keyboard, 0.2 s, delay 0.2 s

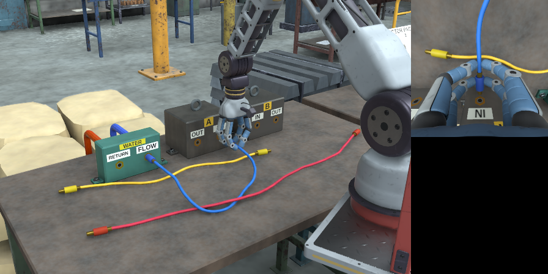R 82 595 1303, 0 100 0, -82 0 -57, 5, tips 19 -10 147, 18 11 147, -18 14 146, -18 -13 146. Camera 1490, 0 40 91, 100 1 0

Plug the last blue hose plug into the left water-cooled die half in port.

> x5
